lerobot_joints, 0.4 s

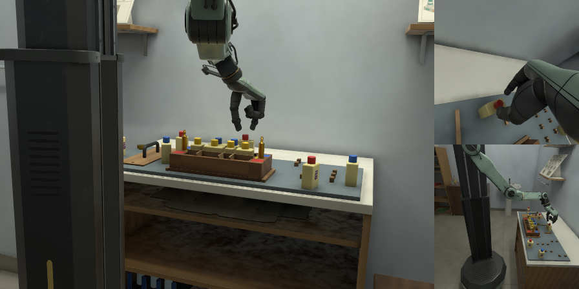R joints -86 35 51 -33 -68 65, 216 678 124, 0 0 -100, 88 48 0, 19, tips 20 30 149, 20 83 150, 8 53 89, -14 48 79. Torso joints 808. Base. Camera 113 -706 327, 1 98 -19, 100 0 3
{"j1.pos": -86.4, "j2.pos": 35.3, "j3.pos": 51.0, "j4.pos": -33.2, "j5.pos": -68.2, "j6.pos": 65.3, "grip.pos": 16, "thumb_x.pos": 19.6, "thumb_y.pos": 29.8, "thumb_z.pos": 148.5, "index_x.pos": 19.8, "index_y.pos": 82.9, "index_z.pos": 150.5, "middle_x.pos": 7.9, "middle_y.pos": 52.6, "middle_z.pos": 89.4, "ring_x.pos": -13.6, "ring_y.pos": 48.4, "ring_z.pos": 79.4, "t1.pos": 808.4, "forward.pos": 0.0, "left.pos": 0.0, "turn_left.pos": 0.0}

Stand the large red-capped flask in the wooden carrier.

{"j1.pos": -86.4, "j2.pos": 36.4, "j3.pos": 44.5, "j4.pos": -34.6, "j5.pos": -63.7, "j6.pos": 68.7, "grip.pos": 16, "thumb_x.pos": 19.3, "thumb_y.pos": 29.6, "thumb_z.pos": 148.5, "index_x.pos": 19.6, "index_y.pos": 82.4, "index_z.pos": 150.4, "middle_x.pos": 7.4, "middle_y.pos": 52.2, "middle_z.pos": 89.0, "ring_x.pos": -13.6, "ring_y.pos": 48.1, "ring_z.pos": 78.7, "t1.pos": 808.4, "forward.pos": 0.0, "left.pos": 0.0, "turn_left.pos": 0.0}
